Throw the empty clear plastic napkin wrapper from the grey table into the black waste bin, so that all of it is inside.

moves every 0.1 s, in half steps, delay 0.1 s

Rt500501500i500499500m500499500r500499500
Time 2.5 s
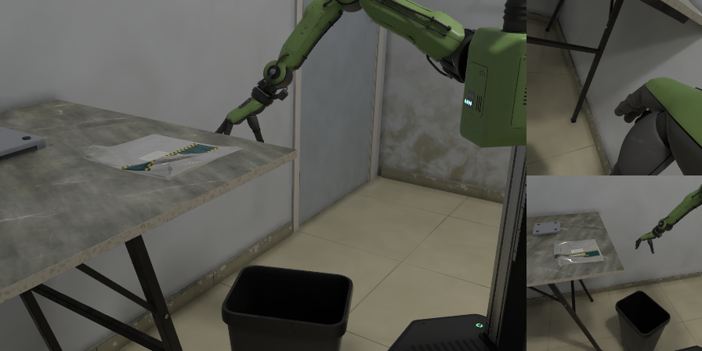C520 R487626644500600500401500483096t515488623i521606624m504606625r487607622e559523656

R502496500500498502500t500504501i500498501r500498500
R508490501503494504500t500513503i500492502m500495500
R519478505501488508500t500499500i500499500m500499500
R532468509500484512500t500496499i500502499
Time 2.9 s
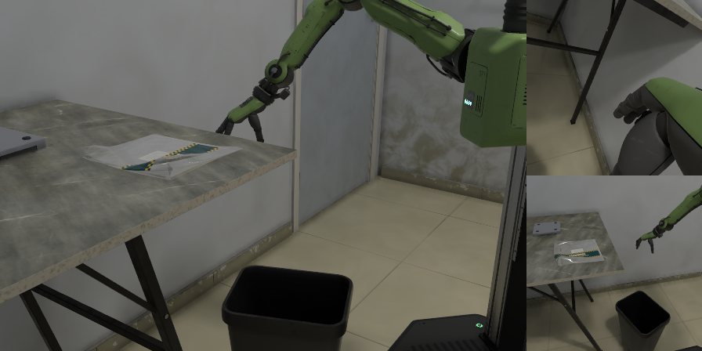C520 R488624644497600501402498479091t515495625i521600626m504603625r488605622e561522659

R543458516497482519500i500504499
R549456519492482526500
R549458517487484530500
R542468510485488531500
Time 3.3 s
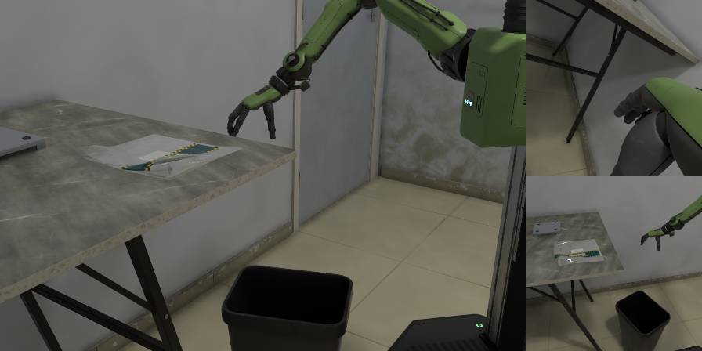C520 R497615647480598495407480468096t515489623i521604625m504604625r488605622e579525680

R533476501485490533500
R523480492485494533500
R516482487483498535500
R512484484485502535500
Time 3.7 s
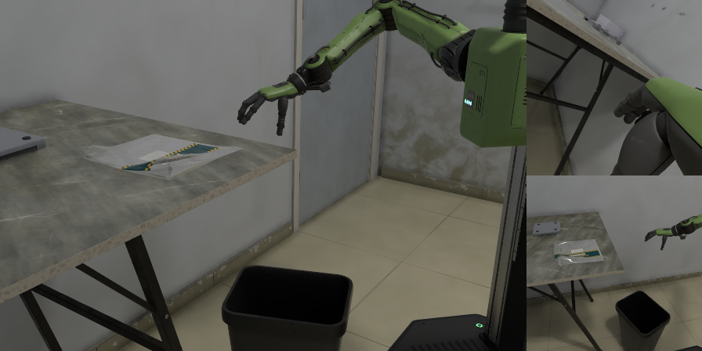C520 R502610646458589483417455468096t515489623i521604625m504604625r488605622e598546697

R505486481487506534500
R498486476487510534500
R492488473489514534500
R485488470491518532500
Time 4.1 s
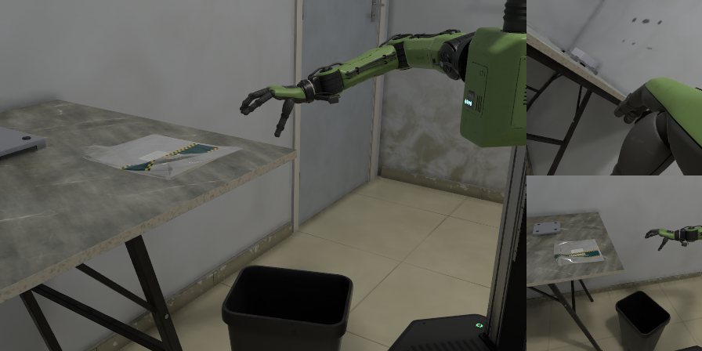C520 R501606641436574480429433478096t515489623i521604625m504605625r487605622e609579698

R480486465494522529500
R473484458496526525500
R466482449501530516500
R460480441507530505500
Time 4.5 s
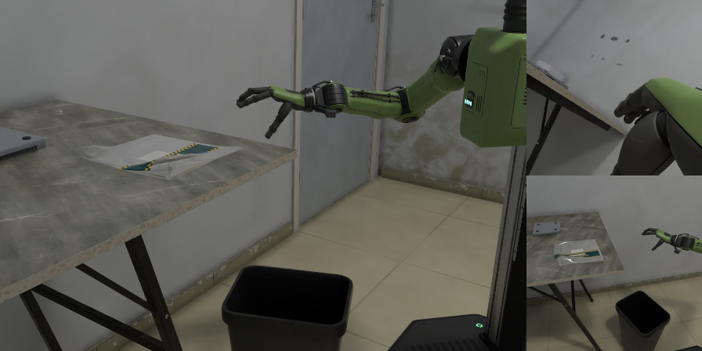C520 R495602634422562491439421491096t515489623i521604625m504605625r487605622e607615678

R461476433515524494500
R465470431522516482500
R471468434525508476500
R480468440526500474500
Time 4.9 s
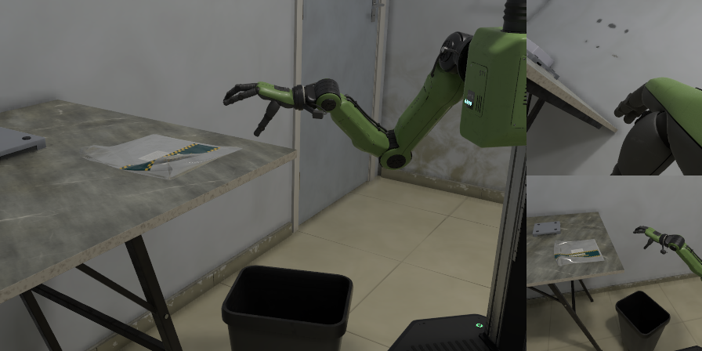C520 R488597621428569509430429490096t515489623i521604625m504605625r487605622e588631643

R488470449526494474500
R493470455526490474500
R497470456526486474500
R499468458527484476500
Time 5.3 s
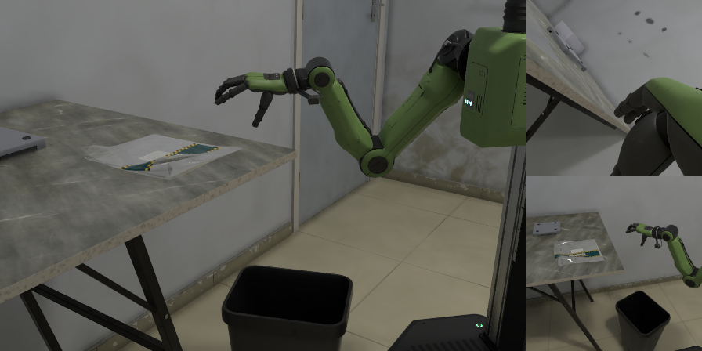C520 R486591611441579519420447473096t515489623i521604625m504605625r487605622e572625625

R500466460525482478500
R502468459523480478500
R501466457521478478500
R503466453521476478500
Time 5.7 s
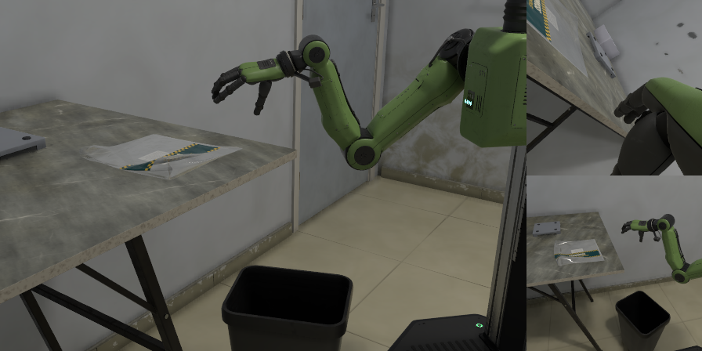C520 R487584603451584525418466454096t515489623i521604625m504605625r487605622e562615613

R504462447519474481500
R503460441518472483500
R501458429516470487500
R501458417515466492500
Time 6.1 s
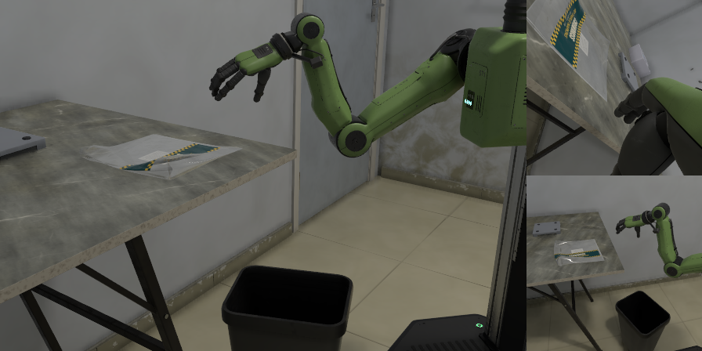C520 R487576591456586527426483435096t515489623i521604625m504605625r487605622e554603602

R501460407512466496500
R500462399506466501500
R502470398503470506500
R503476406501472506500
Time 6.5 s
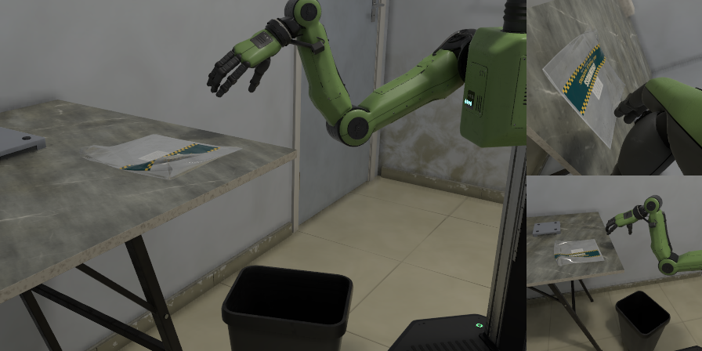C520 R487569571451584521443488418096t515489623i521604625m504605625r487605622e553593588

R504484420501476508500
R502488433501480508500
R502494449501486506500
R500496464501490504500
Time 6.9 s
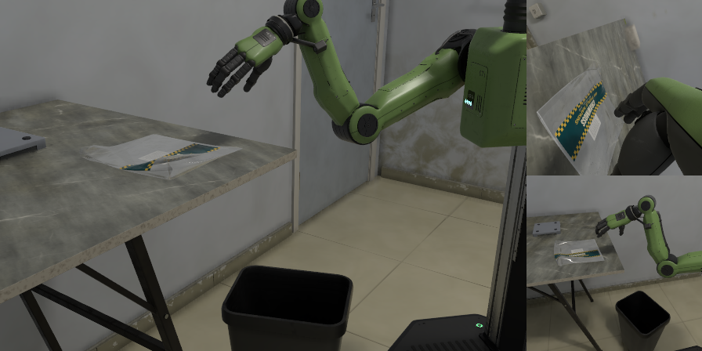C520 R487566557444582515456487411096t515489623i521604625m504605625r487605622e556591580

R501498478499494504500
hold
R502500498
hold
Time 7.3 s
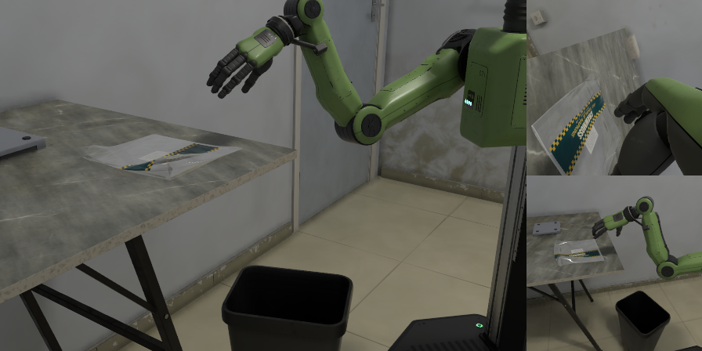C520 R487566554442581513459485410096t515489623i521604625m504605625r487605622e557591578

hold
R483516472503496493500
R467532444504492489500
R461544431506492487500
R463550435506492489500
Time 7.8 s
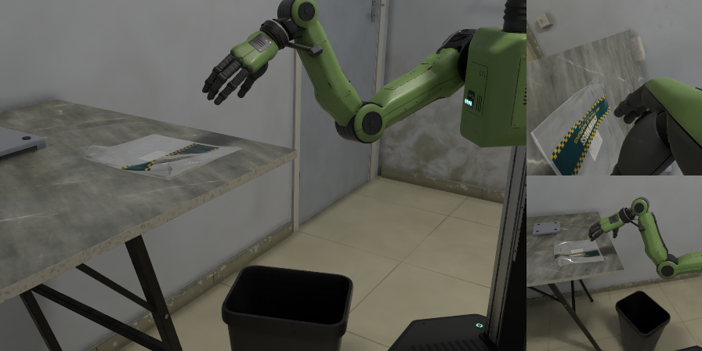C520 R483570547446583513461490408096t515489623i521604625m504605625r487605622e557587576

R469556446506492489500
R477556457505494491500
R488538476
R496514490502498498500
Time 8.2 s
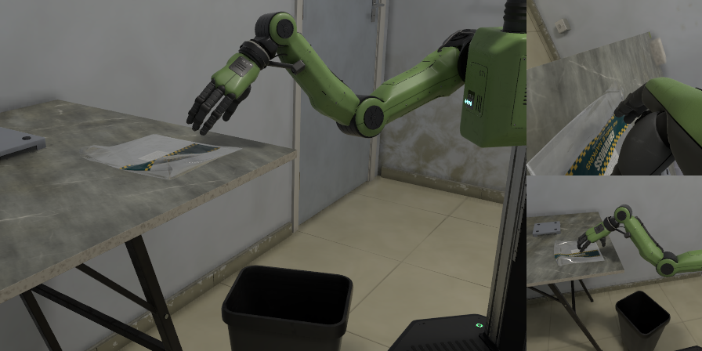C520 R477581537452586515465496407096t515489623i521604625m504605625r487605622e557585575

R500500498500500500500
hold
hold
R495518497500502498500t500504501i500496501m500496500r500496500
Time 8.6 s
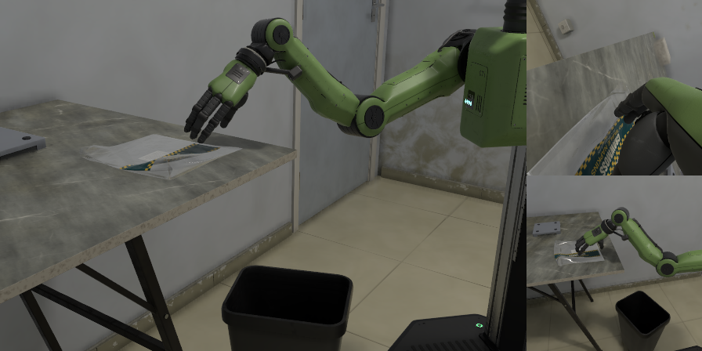C520 R477582536452587515465496406096t515489623i521604625m504605625r487605622e557585574

R489536494499502496500t500508502i500495501m500499500
R489548496499502494500t500518503i500490502m500496500
R491546497499502496500t500504501i500498500m500499500
R498536498t500509501i500495501m500496500r500496500
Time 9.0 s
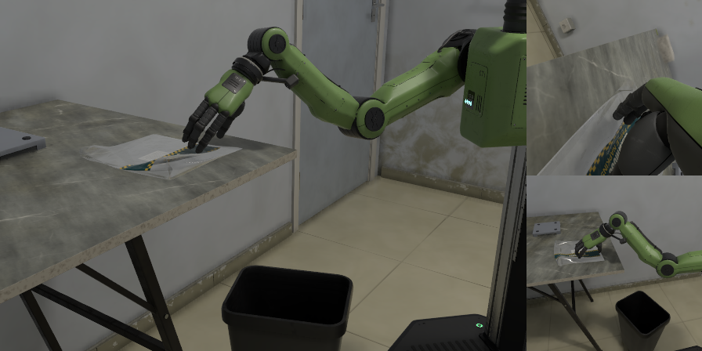C520 R475590535455588515463497407081t515502626i521596626m504601625r488601622e557588575

R500524500t500492498i500504499m500499500r500499500
R500512500r500501500
Rt501490498
Rt502493499i500502499
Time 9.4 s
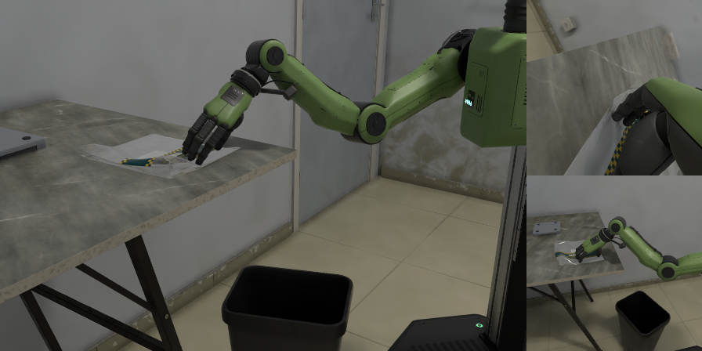C520 R475593535455588515463497407087t514497625i521598626m504600625r488600622e558589575

Ri500502500
Ri501502500
Rt502499500
Rt502503500i501497500m500496500r500496500
Rt501512500i501489500m500488500r500488500
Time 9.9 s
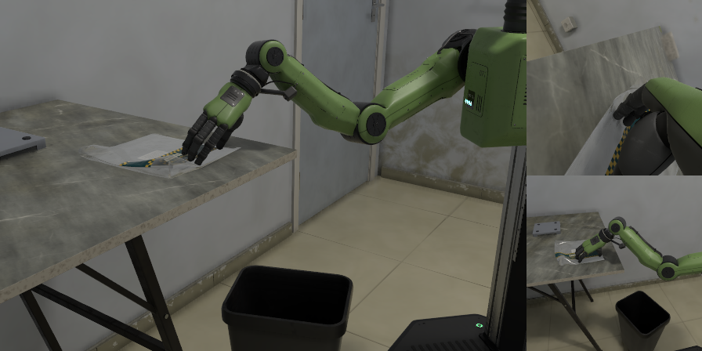C520 R475593535455588515463497407093t514492624i521600626m504600625r488600622e558589575

R500502500t501513500i500488500m500488500r500488500
Rt501513500i500488500m500488500r500488500
Rt501513500i501488500m500488500r500488500
Rt501514500i501488500m500488500r500488500
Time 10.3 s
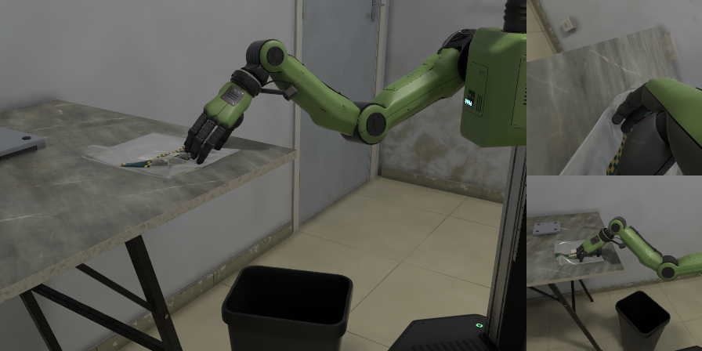C520 R475592535455588515463497407067t514505624i520589625m504584625r488585622e558589575

Rt501512500i501487500m500488500r500488500
Rt501511500i500488500m500488500r500488500
Rt500510500i500488500m500493500r500493500
Rt500509500i501488500m500495500r500495500
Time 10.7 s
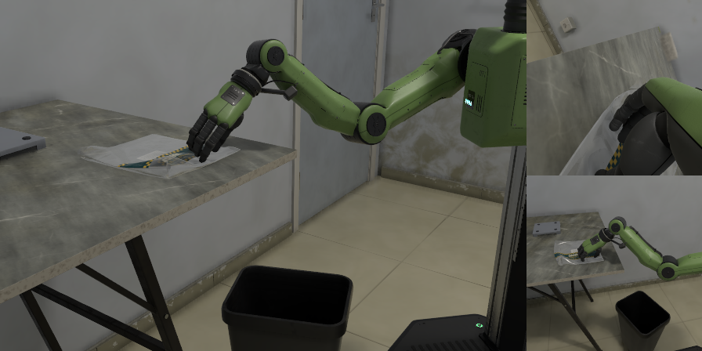C520 R475592535455588514463496407038t515520624i520577625m504569626r488569622e558589575

Rt500504500i501488500m500497500r500497500
Rt501514496i500490498m500493498r500496500
Rt503531488i500480494m500487496r500495500
Rt505540480i500476490m501484494r500495500
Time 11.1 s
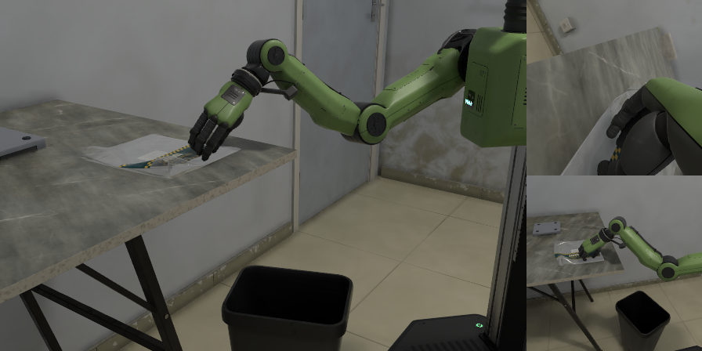C520 R475592535455588514463496407005t516540620i520562624m504559623r488564622e558590575

R498504502t504526486i500483493m501489496r500496500
Rt502509497i499490497m500495499r500495500
Rt502514494i499486495m500494499r500496500
Rt498484509i500505503m499503504r500496500
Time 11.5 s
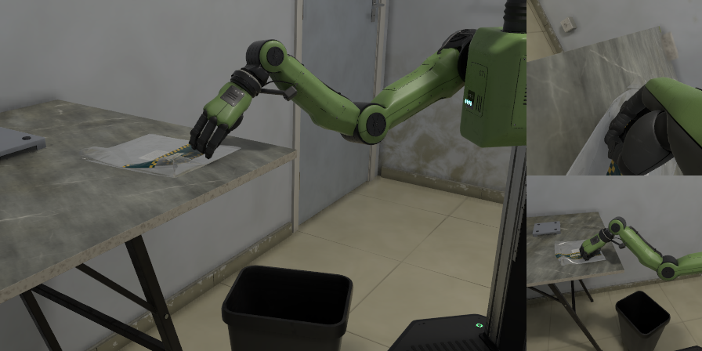C520 R475592535455588515463497407000t516552617i521558623m505551622r488558622e558589575

Rt499487508i500503503m499501504r500494500
Rt499491506i500501502m500499502r500494500
Rt499500501i500499501m500496500r500494500
Rt500504501i501498501m500495500r500494500
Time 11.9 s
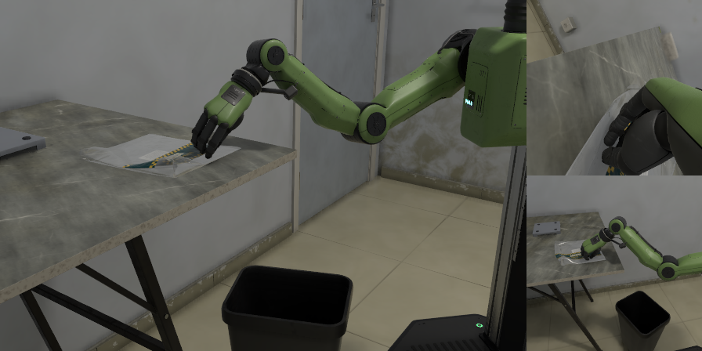C520 R475592535455588515463497407000t515540624i520557625m504551625r488552622e558589575

Rt500504500i501498501m500496500
Rt500505500i500497501
Rt500505499i500495500
Ri500494499
